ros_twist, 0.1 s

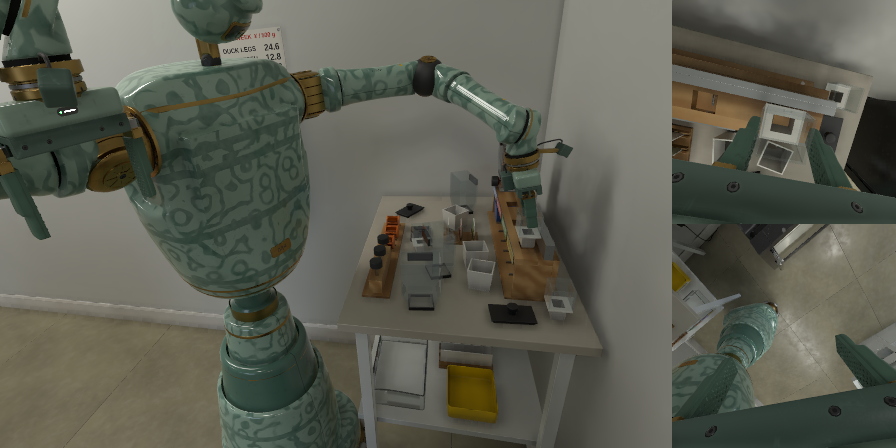R 250 -341 456, 0 0 -100, 0 -100 0, 110. L 560 378 187, 20 8 -98, 40 -92 1, 51. Base. Camera 730 -490 610, -58 68 -45, 79 61 -10

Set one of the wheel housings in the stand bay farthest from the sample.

right_twist: {linear: {x: 0.000, y: 0.000, z: 0.000}, angular: {x: 0.00, y: 0.00, z: 0.00}}
right_gripper: {position: 0.110}
left_twist: {linear: {x: -0.002, y: 0.002, z: -0.048}, angular: {x: 0.00, y: 0.00, z: 0.00}}
left_gripper: {position: 0.046}
cmd_vel: {linear: {x: 0.000, y: 0.000}, angular: {z: 0.00}}
